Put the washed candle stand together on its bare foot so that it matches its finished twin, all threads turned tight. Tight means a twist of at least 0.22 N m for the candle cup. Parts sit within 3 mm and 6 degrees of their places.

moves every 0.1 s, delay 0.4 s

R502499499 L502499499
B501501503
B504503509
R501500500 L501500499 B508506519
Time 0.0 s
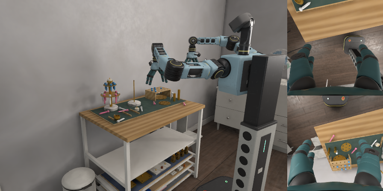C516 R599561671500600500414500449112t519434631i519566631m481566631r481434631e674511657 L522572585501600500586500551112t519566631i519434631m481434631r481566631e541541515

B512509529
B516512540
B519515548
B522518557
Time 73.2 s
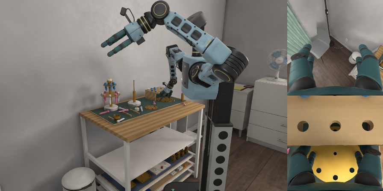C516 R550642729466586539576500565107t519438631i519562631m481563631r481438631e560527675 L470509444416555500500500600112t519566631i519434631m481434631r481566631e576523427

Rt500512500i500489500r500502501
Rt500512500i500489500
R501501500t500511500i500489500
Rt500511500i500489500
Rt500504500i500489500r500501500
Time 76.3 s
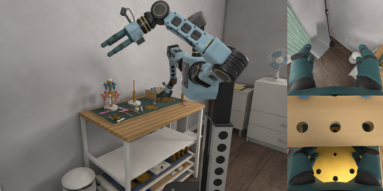C516 R550642729466585539576500565064t519460631i519540631m481553629r481446629e562526675 L470509444416555500500500600112t519566631i519434631m481434631r481566631e576523427

R500494471m500447491r500553491
R500488475m500446491r500554491
R503482482
R507482484
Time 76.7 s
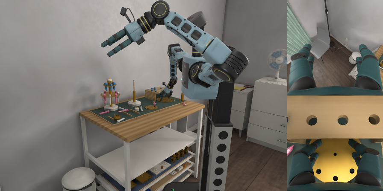C516 R549641724466585539576500565064t519460631i519540631m481553629r481446629e563523674 L470509444416555500500500600112t519566631i519434631m481434631r481566631e576523427

R513486483
R515492477498501500500
R514494472496504500500
R499490465489512501500
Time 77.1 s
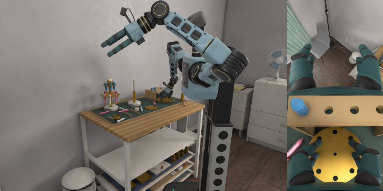C516 R550637717466585540576500565064t519460631i519540631m481553630r481446630e560518672 L470509444416555500500500600112t519566631i519434631m481434631r481566631e576523427

R479485459481522503500
R459478458474529507500
R445474460471532513500
R441469467472530519500
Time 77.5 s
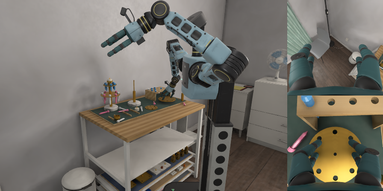C516 R553635709467587538578502562064t519460631i519540631m481553630r481447630e559514670 L470509444416555500500500600112t519566631i519434631m481434631r481566631e576523427

R440465476475527523500
R442458485480522525500
R442451491484517525500
R441443496489511523500
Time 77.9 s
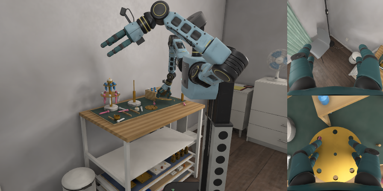C516 R539628697467592523592525531064t519460631i519540631m481554630r481447630e568504666 L470509444416555500500500600112t519566631i519434631m481434631r481566631e576523427

R439437500494505520500
R438433504501496514500
R438432508508487508500
R439436509515477500500
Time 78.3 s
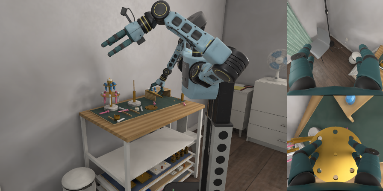C516 R520614693448584515586551505064t519460631i519540631m481554630r481447630e589506665 L471509444416555500500500600112t519566631i519434631m481434631r481566631e576523427

R440442509522469494500
R444452506527464488500
R450464501531463483500
R457476495532465481500
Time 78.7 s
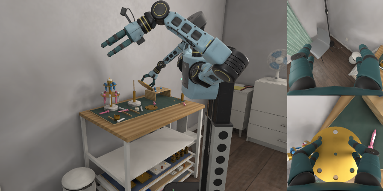C516 R501594695439578514579559515064t519460631i519540631m481554630r481448630e594508665 L470509444416555500500500600112t519566631i519434631m481434631r481566631e576523427

R463486490533468480500
R471494488529474483500e462504505
R479498488523480486500e469502502
R487499491515488492500
